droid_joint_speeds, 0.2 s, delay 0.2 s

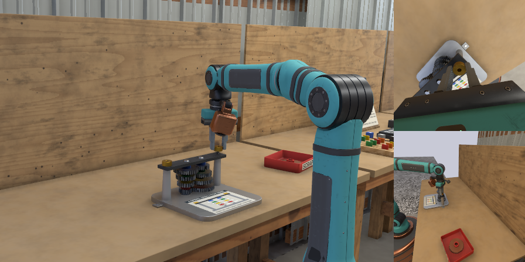R joints 21 -4 99 0 85 -168, 578 -203 149, 0 0 -100, -55 -83 0, 29. Camera -459 1051 525, 66 -73 -20, -74 -67 3

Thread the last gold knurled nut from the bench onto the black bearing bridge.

[0.00, 0.00, 0.02, 0.00, -0.02, 0.00, 1.00]
